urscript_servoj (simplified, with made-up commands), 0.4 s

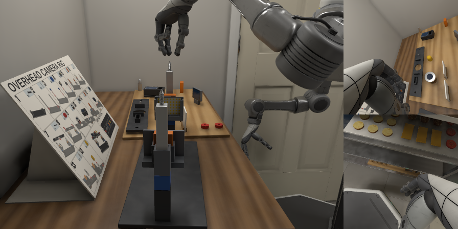R joints 2 14 -33 97 -155 86 -162, 300 -20 556, -62 1 -78, 73 36 -58, 104, tips 9 -10 133, 25 112 135, 7 113 135, -11 113 131. L joints -8 80 40 126 86 -89 12, 446 536 1091, -2 11 -99, -97 25 5, 29, tips 15 -28 134, 25 -73 135, 7 -73 135, -11 -43 71. Torso joints 671. Base. Camera 7 1220 1177, 51 -79 -33, -84 -54 0
right: servoj([0.0372, 0.2394, -0.5830, 1.6962, -2.7010, 1.5072, -2.8274])
right: rq_move(0)
right: set_thumb([0.009, -0.010, 0.133])
right: set_index([0.025, 0.112, 0.135])
right: set_middle([0.007, 0.113, 0.135])
right: set_ring([-0.011, 0.113, 0.131])
left: servoj([-0.1443, 1.3977, 0.6928, 2.2011, 1.5089, -1.5569, 0.2074])
left: rq_move(184)
left: set_thumb([0.015, -0.028, 0.134])
left: set_index([0.025, -0.073, 0.135])
left: set_middle([0.007, -0.073, 0.135])
left: set_ring([-0.011, -0.043, 0.071])
set_torso([0.671])
set_base([0.000, 0.000, 0.0000])

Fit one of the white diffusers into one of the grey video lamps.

left: servoj([-0.0896, 1.4006, 0.6485, 2.1865, 1.6217, -1.5225, -0.0594])
left: rq_move(182)
left: set_index([0.026, -0.074, 0.135])
left: set_middle([0.007, -0.074, 0.135])
left: set_ring([-0.011, -0.043, 0.072])
set_base([0.000, 0.000, 0.0001])
